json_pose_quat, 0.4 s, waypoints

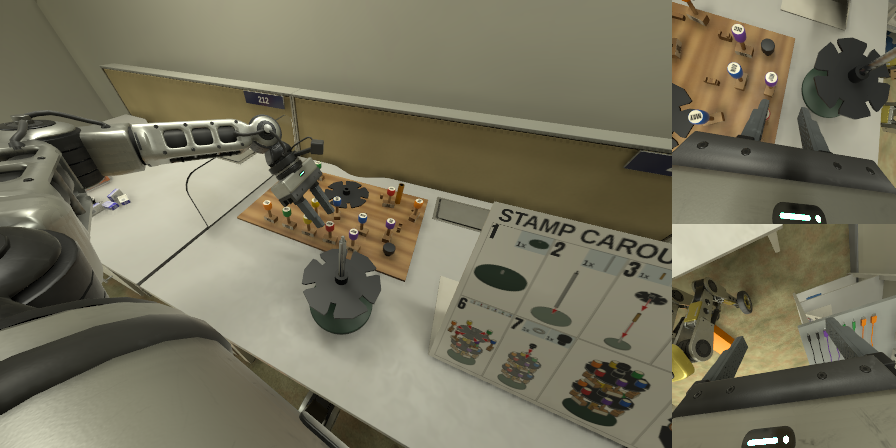R 57 -572 282, 0 0 -100, 0 -100 0, 110. L 421 266 127, 7 -61 -79, -99 -12 1, 41. Base. Head 31 45. Camera 110 43 477, 61 37 -70, 52 -85 0
{"right": {"position": [0.057, -0.572, 0.282], "rotation": [0.000, -1.000, 0.000, 0.000], "gripper": 0.110}, "left": {"position": [0.421, 0.266, 0.127], "rotation": [0.218, 0.708, -0.628, 0.240], "gripper": 0.041}, "base": [0.000, 0.000, 0.000], "head": [0.549, 0.779]}

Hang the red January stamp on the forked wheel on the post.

{"left": {"position": [0.443, 0.287, 0.099], "rotation": [0.228, 0.727, -0.582, 0.283]}, "head": [0.547, 0.779]}
